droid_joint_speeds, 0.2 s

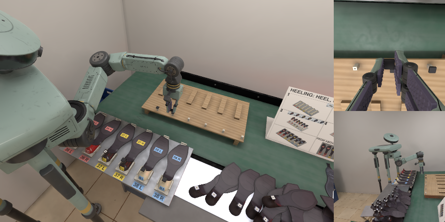R joints -43 103 76 111 -107 -98 -89, 657 -111 151, 2 0 -100, -32 95 -1, 16. Torso joints 598. Base. Camera 143 -523 783, 54 47 -70, 68 -73 3

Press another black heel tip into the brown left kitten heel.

[-0.63, -0.05, -0.24, 0.64, -0.19, -0.04, -0.02, 0.93, 0.000, 0.000, 0.000, 0.00]
